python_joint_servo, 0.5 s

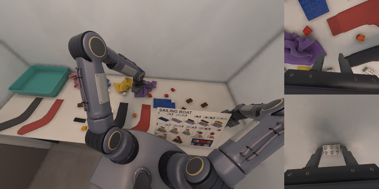R joints 25 56 -16 77 -7 37 24, 484 -464 20, 0 0 -100, -78 -63 0, 56. L joints 2 38 3 109 -36 39 -73, 443 199 142, 0 0 -100, -98 22 0, 38. Torso joints 588. Base. Head 20 57. Camera 40 23 808, 51 19 -84, 35 -94 0
right.servo_j([0.431, 0.984, -0.274, 1.344, -0.114, 0.639, 0.416])
right.gripper.move(0.056)
left.servo_j([0.031, 0.663, 0.054, 1.894, -0.631, 0.689, -1.266])
left.gripper.move(0.038)
torso.move(0.588)
base.move(0.000, 0.000, 0.000)
head.move(0.353, 0.993)

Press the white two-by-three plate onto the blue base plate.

right.servo_j([0.432, 0.984, -0.274, 1.343, -0.114, 0.640, 0.415])
right.gripper.move(0.019)
head.move(0.351, 0.992)
